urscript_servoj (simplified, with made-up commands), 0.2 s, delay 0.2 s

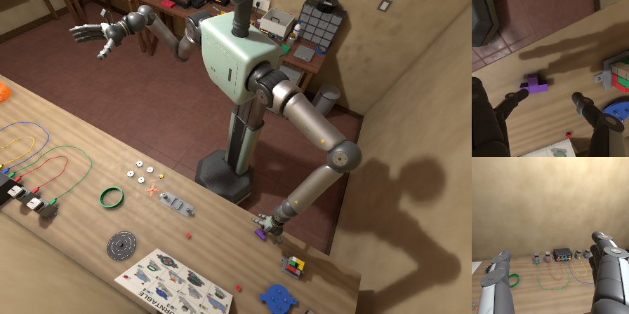R joints -6 37 52 140 -63 -16 161, 512 -396 577, 98 19 -7, 20 -97 14, 126, tips 0 -75 145, 23 74 147, 0 74 147, -23 74 147. L joints -12 95 -49 99 -22 -11 0, 269 620 71, 13 14 -98, 8 99 15, 71, tips 0 45 145, 23 -103 129, 0 -44 147, -23 -103 129. Torso joints 906. Base. Camera 623 587 1153, -40 -33 -86, -77 63 12
right: servoj([-0.1095, 0.6413, 0.9155, 2.4387, -1.1071, -0.2840, 2.8099])
right: rq_move(0)
right: set_thumb([0.000, -0.075, 0.145])
right: set_index([0.023, 0.074, 0.147])
right: set_middle([0.000, 0.074, 0.147])
right: set_ring([-0.023, 0.074, 0.147])
left: servoj([-0.2149, 1.6637, -0.8553, 1.7229, -0.3757, -0.1908, -0.0074])
left: rq_move(111)
left: set_thumb([0.000, 0.045, 0.145])
left: set_index([0.023, -0.103, 0.129])
left: set_middle([0.000, -0.044, 0.147])
left: set_ring([-0.023, -0.103, 0.129])
set_torso([0.906])
set_base([0.000, 0.000, 0.0000])

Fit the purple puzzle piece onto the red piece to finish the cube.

right: servoj([-0.1090, 0.6419, 0.9144, 2.4378, -1.1070, -0.2844, 2.8097])
left: servoj([-0.2762, 1.6699, -1.0207, 1.7491, 0.0800, -0.1208, 0.1275])
left: rq_move(110)
left: set_index([0.023, -0.102, 0.129])
